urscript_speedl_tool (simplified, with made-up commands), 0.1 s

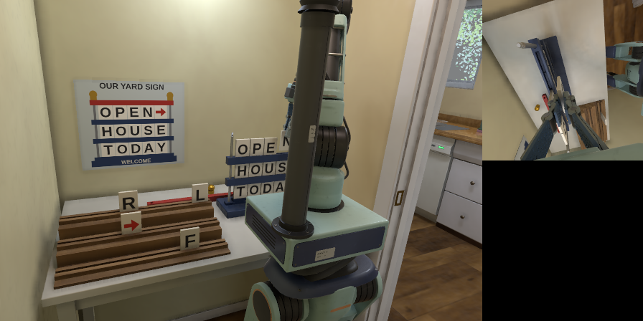R 196 246 1191, -19 98 -9, 39 -1 -92, 7. Base. Camera 572, 2 30 95, 100 -6 0

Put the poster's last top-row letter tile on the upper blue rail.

speedl(in_tool([0.052, -0.099, 0.032, 0.00, 0.00, 0.00]), a=5)
rq_move(255)
set_base([0.000, 0.000, 0.00])
